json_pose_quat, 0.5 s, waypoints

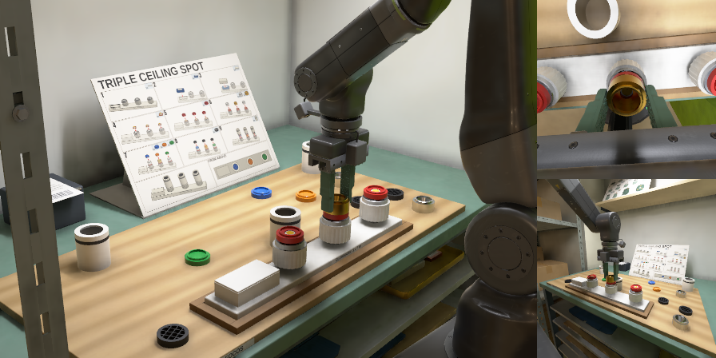R 416 -36 120, 0 0 -100, 9 -100 0, 43. Base. Camera -293 792 574, 68 -64 -36, -68 -73 1
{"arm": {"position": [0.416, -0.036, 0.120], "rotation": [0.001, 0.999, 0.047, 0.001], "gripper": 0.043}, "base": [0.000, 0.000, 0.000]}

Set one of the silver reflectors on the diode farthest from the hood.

{"arm": {"position": [0.417, -0.036, 0.125], "rotation": [0.002, 0.999, 0.047, 0.002], "gripper": 0.059}}
